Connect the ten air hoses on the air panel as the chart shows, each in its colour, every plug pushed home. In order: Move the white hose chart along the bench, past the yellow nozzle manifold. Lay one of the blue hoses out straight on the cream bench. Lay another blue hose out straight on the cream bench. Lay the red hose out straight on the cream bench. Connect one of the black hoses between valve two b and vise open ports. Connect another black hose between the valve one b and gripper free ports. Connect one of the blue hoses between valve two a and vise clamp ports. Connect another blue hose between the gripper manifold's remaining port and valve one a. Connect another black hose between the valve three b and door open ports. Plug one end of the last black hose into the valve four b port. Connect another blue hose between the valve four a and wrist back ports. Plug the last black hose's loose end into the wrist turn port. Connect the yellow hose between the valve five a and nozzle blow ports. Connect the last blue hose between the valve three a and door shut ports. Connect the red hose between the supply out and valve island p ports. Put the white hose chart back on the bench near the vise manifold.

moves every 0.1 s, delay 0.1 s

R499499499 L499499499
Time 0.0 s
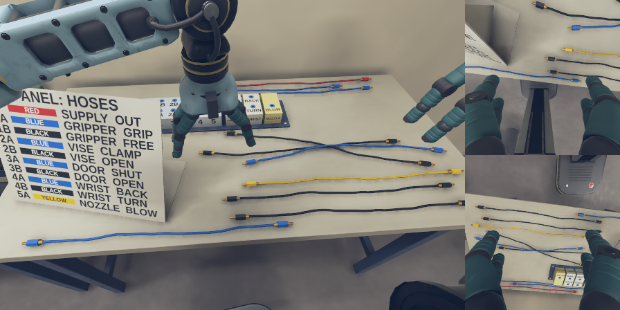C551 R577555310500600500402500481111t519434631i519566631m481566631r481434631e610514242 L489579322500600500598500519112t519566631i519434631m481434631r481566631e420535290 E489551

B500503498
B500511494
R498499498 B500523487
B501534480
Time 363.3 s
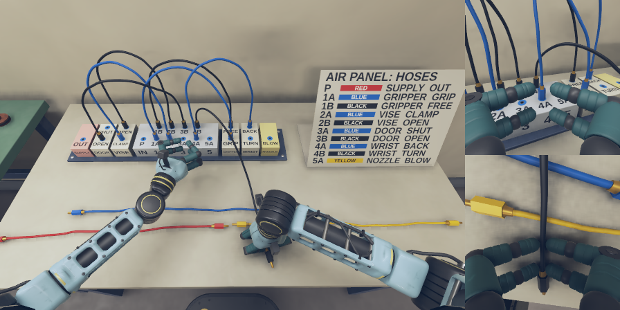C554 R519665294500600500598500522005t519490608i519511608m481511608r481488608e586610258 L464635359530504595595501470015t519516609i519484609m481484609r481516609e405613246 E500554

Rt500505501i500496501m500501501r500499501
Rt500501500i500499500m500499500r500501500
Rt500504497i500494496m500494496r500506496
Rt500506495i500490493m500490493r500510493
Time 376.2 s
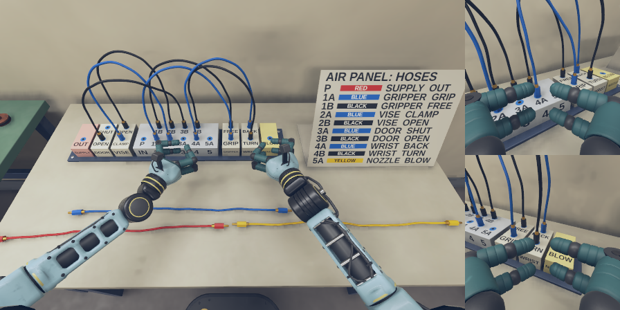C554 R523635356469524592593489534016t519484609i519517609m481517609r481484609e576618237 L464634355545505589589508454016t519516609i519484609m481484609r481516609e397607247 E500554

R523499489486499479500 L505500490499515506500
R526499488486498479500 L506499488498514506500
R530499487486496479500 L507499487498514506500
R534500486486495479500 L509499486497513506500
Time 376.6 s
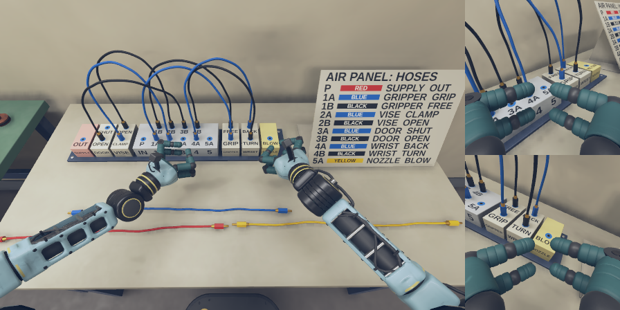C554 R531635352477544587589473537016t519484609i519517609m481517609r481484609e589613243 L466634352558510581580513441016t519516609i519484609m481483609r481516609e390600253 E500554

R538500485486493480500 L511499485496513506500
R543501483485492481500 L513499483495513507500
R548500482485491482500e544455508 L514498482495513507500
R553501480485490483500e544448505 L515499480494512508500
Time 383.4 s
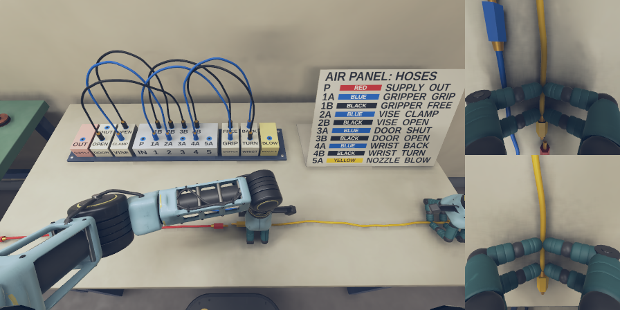C554 R642665305500600500502500600000t519492609i519508609m481509609r481491609e622568244 L513665306500600500499500400000t519508609i519492609m481490609r481509609e439602286 E500554

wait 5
R499498499 L499498499
R499493499 L499494499
R499483499 L500484500e499494506
R498470498t500505497i500492495m500492495r500508495 L501471500t500495497i500508495m500508495r500492495e499490509
R497468498t500503498i500495497m500495497r500505497 L501468499t500496498i500505497m500505497r500495497
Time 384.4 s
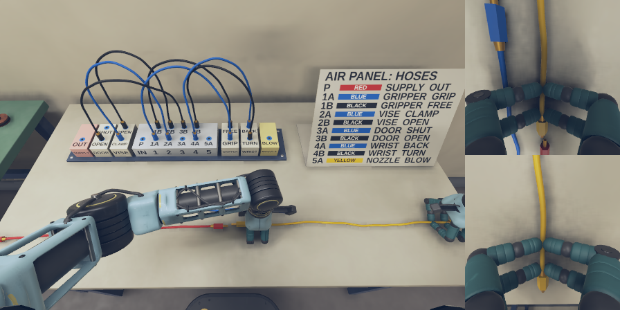C554 R642663305500600499502501600000t519492609i519508609m481509609r481491609e622566244 L513663305500600500499500400000t519508609i519492609m481491609r481509609e439602286 E500554

R497476498m500494496r500506496 L500477499t500496497i500506496m500506496r500494496
Rt500504497i500493495m500493495r500507495 Lt500495496i500507495m500507495r500493495
Ri500494496m500494496r500506496 Lt500496497i500506496m500506496r500494496
Rt500503498i500495497 Li500505496
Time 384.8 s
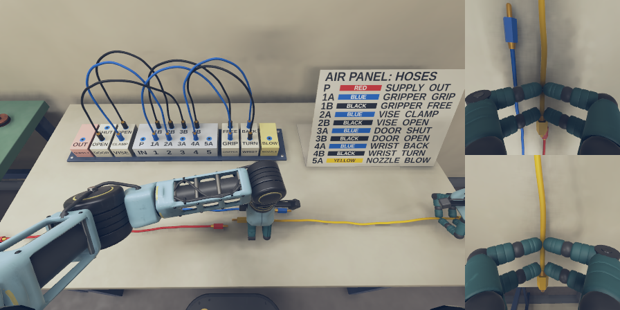C554 R641655305501600500502500600000t519492609i519508609m481510609r481491609e623559243 L514655306500600500499500400000t519508609i519492609m481490609r481509609e439600289 E500554

hold
hold
R498493499502501502500 L499493499503497496500
R497488499503503504500 L500488499505493492500
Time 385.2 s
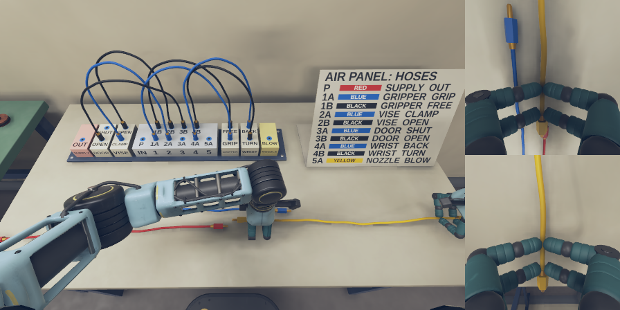C554 R641655305500600500502500600000t519492609i519509609m481510609r481490609e623559243 L513655306500600500499500400000t519508609i519492609m481490609r481509609e438600289 E500554

R496486500505505507500 L499488499507489487500
R494489501506506509500 L497491500507487484500
R492492502506506510500 L494494502505487481500i500506496
R490494502505507511500 L492496503503487479500
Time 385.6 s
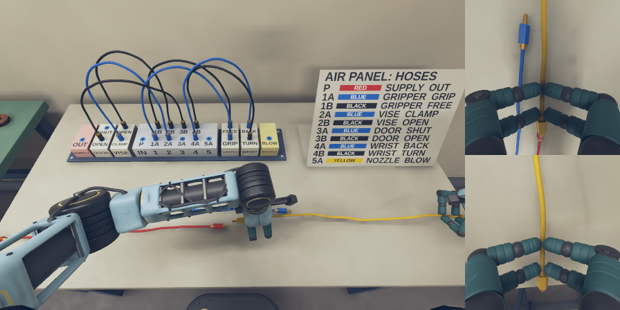C554 R640652305493600505507495600000t519492609i519509609m481510609r481491609e624554242 L514652306514599508511506401000t519508609i519492609m481490609r481509609e432601287 E500554

R488494504505507511500 L490495505500489477500
R485494506505507512500 L488495506498490476500i500507496r500493496
R482493508505507513500 L485494509497492476500t500495497i500508495m500508495r500492495
R478491509505507514500 L483493510495493476500t500494496i500509494m500509494r500491494
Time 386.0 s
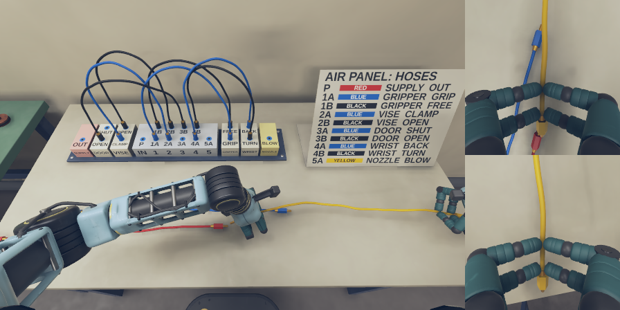C554 R636650307481598512515491598000t519492609i519509609m481510609r481491609e624552242 L511650308536593510525501403000t519508609i519492609m481490609r481509609e420604281 E500554

R472489512504507514500 L481492513495495476500t500494495i500510493m500510493r500490493
R467488514504507515500 L479491515495496475500t500493494i500511492m500511492r500489492e461492480
R459486518504507516500 L475489518497496475500i500511491m500511491
R453485520504506517500t500504497i500494496 L472488521499496474500
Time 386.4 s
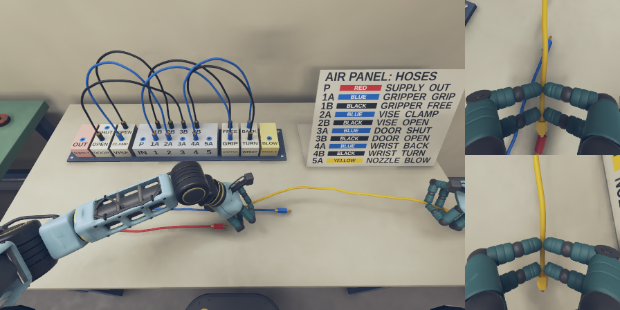C554 R627647312467593518525490596000t519492609i519509609m481510609r481491609e624552242 L506647312559580508529488405000t519508609i519492609m481490609r481509609e407604274 E500554

R447484523504506518500i500493495m500493495r500507495 L470486523503495475500
R443483525504506518500t500505496i500492494m500491494r500509494 L469485525506494475500
R442483525505506517500t500506496i500491493m500490493r500510493 L470485526510493477500
R442483525505506516500t500506495i500490492m500489492r500510492 L472486526513491479500
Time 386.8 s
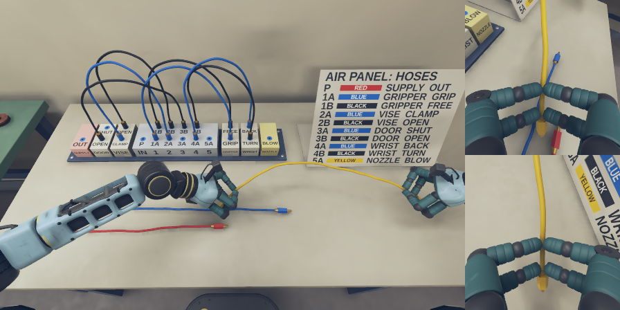C554 R610642320452584525533491594000t519492609i519508609m481509609r481491609e624554242 L498642320578561513530482406000t519508609i519492609m481490609r481508609e396600267 E500554

R443484524506506516500t500507495i500489492m500489491r500511491 L475487525515489482500
R445484523506506515500 L478488523516486485500
R447486522506505514500 L481488522516484487500
R449486522507506513500 L483489520516483489500
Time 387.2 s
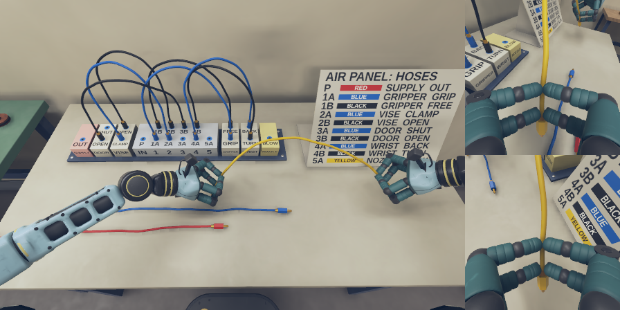C554 R592637328440573533541492591000t519492609i519508609m481509609r481491609e624558243 L490638329586541531538490408000t519508609i519492609m481490609r481508609e391599259 E500554

R450487521507506513500 L485489520515481490500
R450488521508507512500 L487489519515480491500
R451488520508508512500 L490489519514479492500
R451489520509509511500 L491490519513478494500
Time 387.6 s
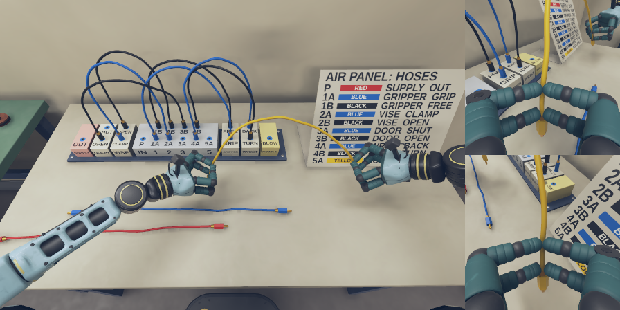C554 R576633336434562542548492587000t519492609i519508609m481509609r481491609e623564244 L486633336581524554556499417000t519508609i519492609m481490609r481508609e392602251 E500554

R451489520509509511500 L494490519511477494500
R451490520509510510500 L495489520510477495500
R452491520510511510500 L496490519509476495500
R454491520510512509500 L497491519508476495500
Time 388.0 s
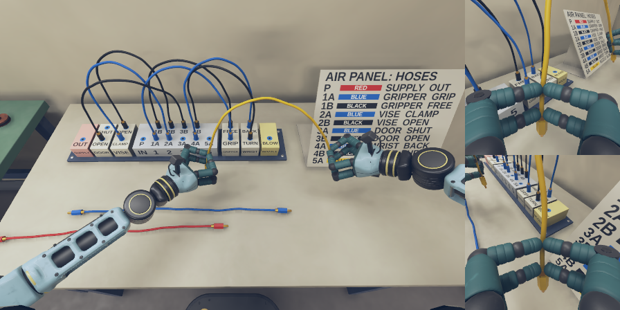C554 R560629343432549555558490581000t519493609i519508609m481509609r481491609e621572246 L483630344566511574574505433000t519508609i519492609m481491609r481508609e396607247 E500554

R456493519510514509500 L497492518507475496500
R459492518511515510500 L498492517506475496500
R462493517511516510500 L499492517504474496500
R465494517511517510500 L499494517503475496500
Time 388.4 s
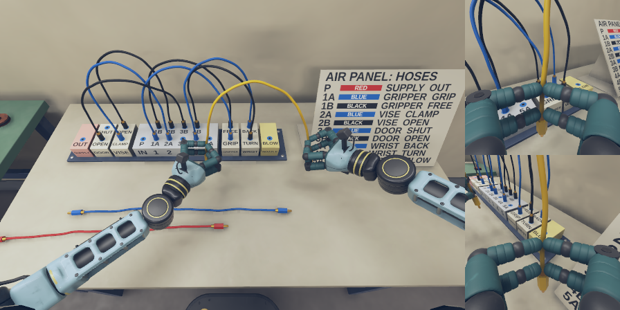C554 R547627350437535569570488570000t519493609i519508609m481509609r481491609e618580250 L481627350543502590590505456000t519508609i519492608m481491609r481508609e402611248 E500554

R469496516511519510500 L500494516501475496500m500511492
R472497515510520510500 L500496516499475496500
R476499513510521510500 L500496515498475496500
R480500513510521510500 L501497515497476496500
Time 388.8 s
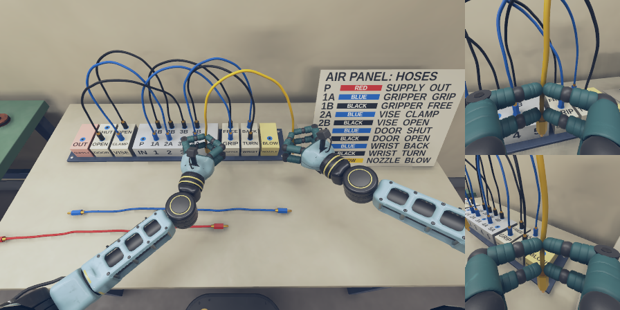C554 R537625356449520584584490553000t519493609i519508609m481509609r481491609e613587255 L480625356517500599599501483000t519508609i519492608m481491609r481508609e415617248 E500554

R484502515509520509500m500489492 L501499517496478496500
R487504519508518508500 L501501521495482496500
R487506528505512506500 L499503529496488497500
R486508535503507503500 L497506537
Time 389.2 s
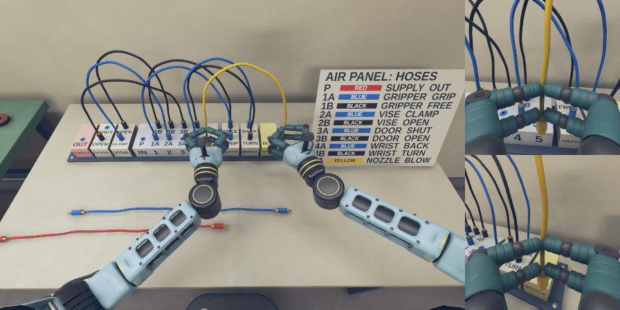C554 R532625363467507594594495533000t519493609i519508609m481509609r481491609e603598258 L479626363493504600600497507000t519508609i519492609m481491609r481508609e429620251 E500554

R486508539 L496507540
R487507536 L496507538
R491505525 L497504526
L499501513
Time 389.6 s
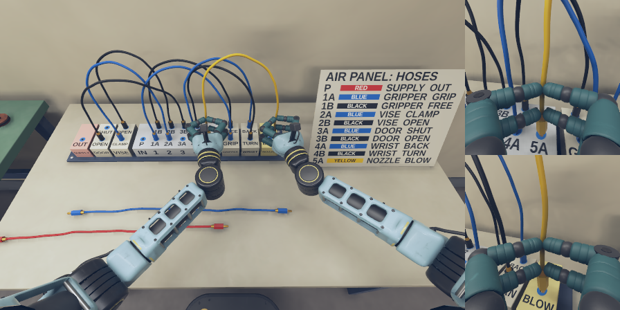C554 R528628374470504595595497530000t519493609i519508609m481509609r481491609e592604264 L478628375490506599599496511000t519508609i519492608m481491609r481508609e436618260 E500554

hold
Rt500505496i500491493m500491493r500510493 Lt500495497i500507495m500508495r500492495
Rt500503498i500494496m500494496r500506496 Lt500497498i500505497m500505497r500495497
Ri500495497m500495497r500505497
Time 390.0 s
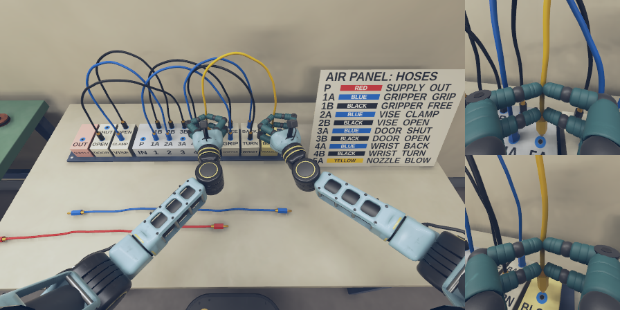C554 R528628377470505595595496530000t519493609i519508609m481509609r481491609e590605267 L478628377490506599599496510000t519508609i519492609m481491609r481509609e437617262 E500554

hold
R499500499 L500500499
R500504499500500502500 L500504498500500502500
R501508500499500504500 L500508498500500503500
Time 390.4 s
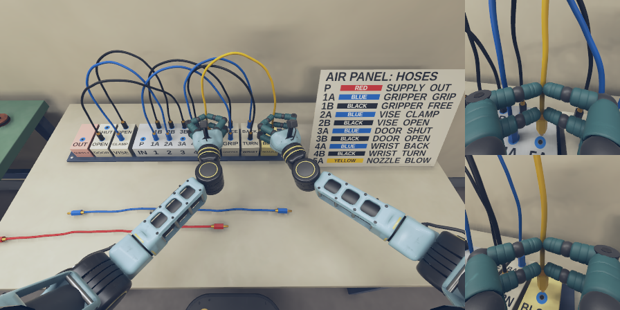C554 R528628377471505595595496530000t519492609i519508609m481509609r481490609e590605266 L478628377490506599599496510000t519508609i519492609m481490609r481509610e437617262 E500554

R501510500499500504500 L500509498500500503500
R500509500 L500508498
hold
L500502499
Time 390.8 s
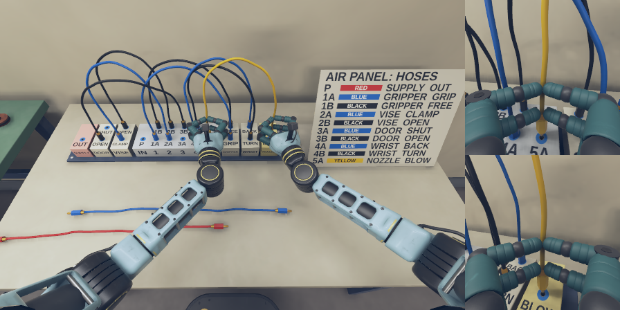C554 R528631377470504595595500530000t519492609i519508609m481509609r481490609e588606266 L479631377490506599599499510000t519508609i519492609m481490609r481509610e437617262 E500554

hold
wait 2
R500500498 L499500498
R500501498 L499501498
R500503498 L499503498
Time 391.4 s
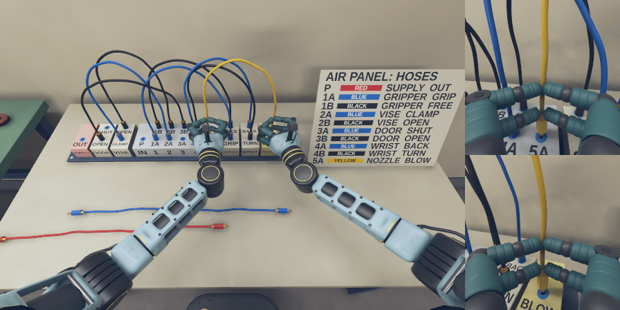C554 R528632377470504595595500530000t519492609i519508609m481509609r481490609e588606266 L479632377490506599599499510000t519508609i519492609m481490609r481509610e437617263 E500554

R499505499 L500505498
R499507499 L500508499
R499508499 L500509499
R499507499 L499507499
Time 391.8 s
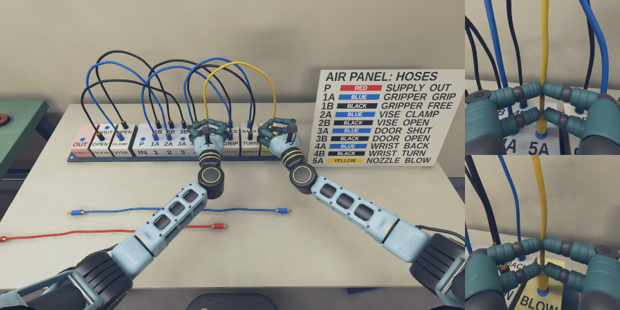C554 R528634377470504595596500530000t519492609i519508609m481509609r481490609e587606266 L479634377490506599599499510000t519508609i519492609m481490609r481509610e437617263 E500554

Ri500494495m500493495r500507495 Lt500496497i500506496m500507495r500493495
Rt500504497i500493495m500492495r500508495 Lt500495496i500507495m500508494r500492494
Rt500505497i500492494m500491494r500509494 Lt500494496i500508494m500509494
R500502499t500506496i500491493m500490493r500510493 Lt500494495i500509493m500510493r500490493
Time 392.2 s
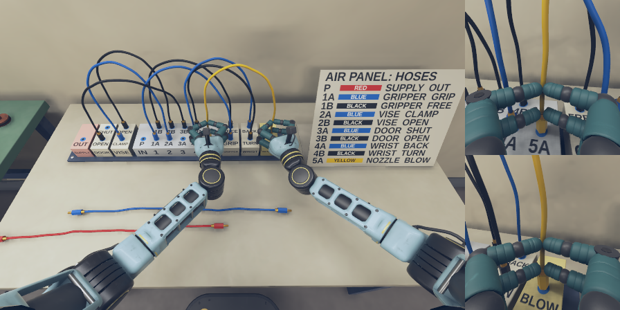C554 R528635377470504595596500530000t519492609i519508609m481509609r481491609e587607267 L479635377490506599600499510000t519508609i519492609m481490609r481509609e438617264 E500554

Rt500506495i500490492m500489492r500511492 Lt500493495i500510492m500511492r500489492
Rt500511491i500484485m500483485r500517485 Lt500489490i500516486m500517485r500484485
R501503499t500515485i500478476m500478476r500523475 L500504500t500484485i500522477m500522476r500478476
R501506499i500478476m500477475 L500507500i500522476
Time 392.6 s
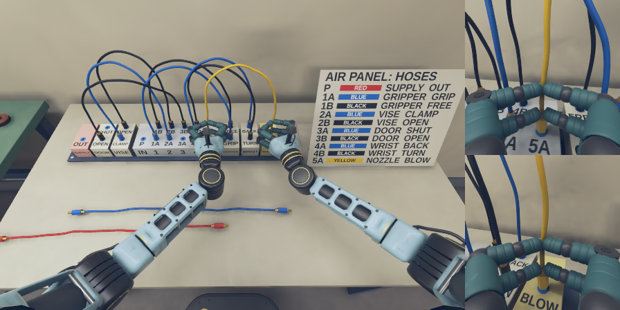C554 R528635377470504595596500530000t519493608i519508609m481509609r481491609e587607267 L479635377490506599600499510000t519507609i519493608m481491609r481508609e438617264 E500554

R501511499i500478476 L500511500t500486487i500519480m500520480r500480480
R500514500t500514487i500480479m500480479r500521478 L499514500t500487488i500517483m500518483r500483483
R500516500t500512489i500481482m500482482r500519481 L499516499t500489490i500515486m500516486r500485486
R500516501t500511491i500483485m500484485r500517485 L498516500
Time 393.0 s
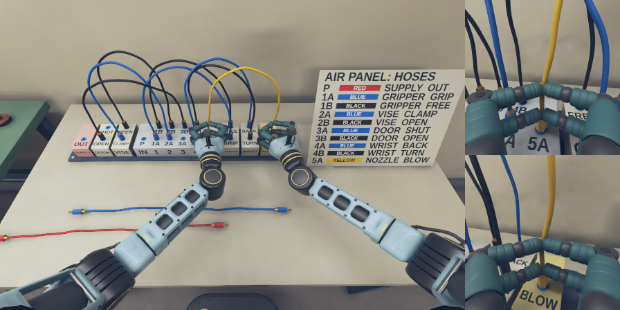C554 R528636378470504595596500530000t519493608i519507608m481507608r481492609e586607269 L479636378490505599599499510000t519507609i519493608m481492608r481507608e438617266 E500554

R499514503t500509493i500486488m500486488r500515488 L498517502t500488490i500516485m500516485
R499513503t500507494i500488490m500488490r500512490 L499513504m500517484r500484484
R499512503t500506496i500491493m500491493r500509493 L499513504t500488489i500517484r500483484
R499508503t500504498i500493496m500494496r500507496 L499509504t500487489m500518483r500483483
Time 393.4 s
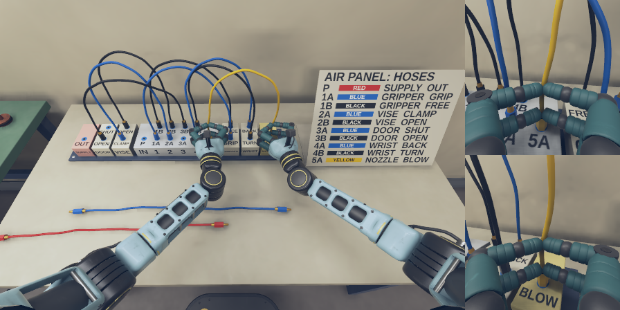C554 R528637379470504595596500530000t519493608i519508609m481508608r481492609e585607270 L479637379490505599599499510000t519507609i519493608m481492609r481507608e439617267 E500554

R499502502t500502499i500496498m500497498r500504498 L499503503i500518483
R500498502 L499499502t500487488i500518482m500519482r500482482
Rm500496498r500504497 Lt500486488
Lt500486487i500519481m500519481r500481481
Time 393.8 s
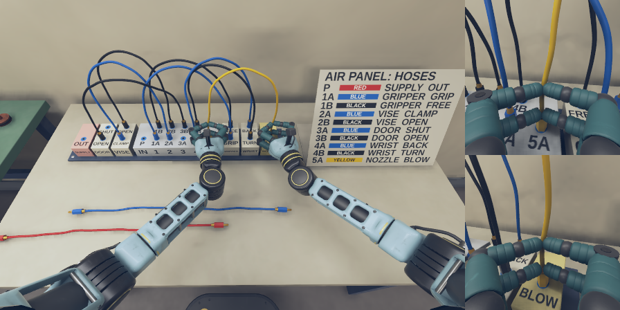C554 R528637378470505595595500530000t519493609i519508609m481508609r481491609e586607268 L479636378490506599600499510000t519507609i519493608m481492609r481507608e439617265 E500554

L499500500t500487488i500518482m500518482r500482482
R499499500 Lt500488490i500516485m500516485r500484485
Lt500490492i500514488m500514488r500486488
Lt500491494i500512491m500512491r500489491
Lt500493495i500509493m500509493r500492493
Lt500494496i500507495m500508495r500493495
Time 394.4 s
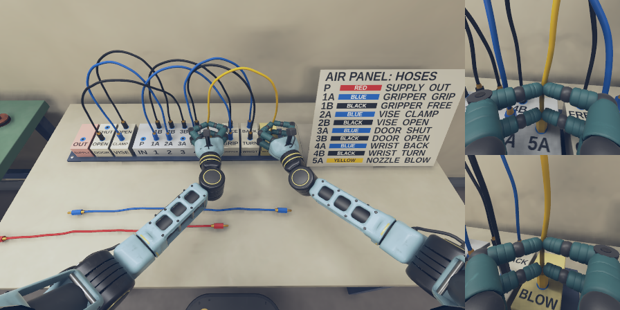C554 R528636377470505595596500530000t519493609i519508610m481508609r481491609e586607266 L479636377490506599600499510000t519508609i519493609m481491609r481507608e438617264 E500554

R500500500t500500499i500498498m500499499r500502499 L499500499t500497497i500504496m500505496r500496496
R500500499t500495500i500504499m500504500r500497500 Lt500503499i500497499m500498499r500503500
Rt500492500i500507499m500507500r500494500 L499500498t500507500i500492500m500494500r500508501
R501500495t500493500i500507499r500494500 L500500495t500507500i500492501m500493501r500508501
R505498481t500496500i500505500r500495500 L502499480t500505500m500494501r500507501e493504488
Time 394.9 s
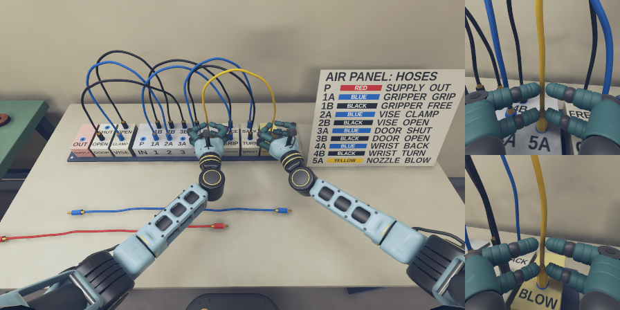C554 R528637377470505595595500530009t519487609i519513609m481513609r481488609e586607266 L479637377490506599599499510008t519512609i519488608m481488609r481512609e438617263 E500554

R511497464i500502500 L504497463t500502500m500497500r500503500e489507476
R515496451r500499500 L505496450i500499500m500499500
R516496448 L505495447
R511496462 L503497461r500499500
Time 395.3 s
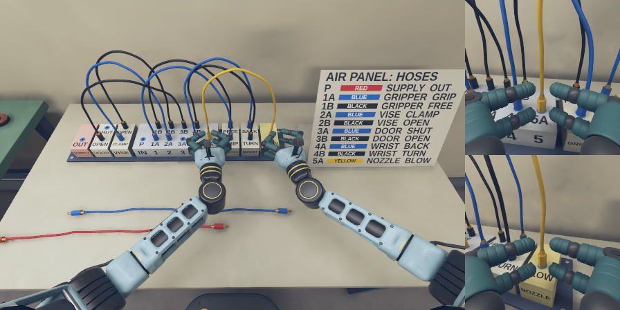C554 R532636366470505595596500530015t519484609i519516609m481515609r481484609e592606259 L480636366490506599600499510015t519516609i519484609m481484609r481516609e435619256 E500554

hold
R501499493 L500500493
hold
hold
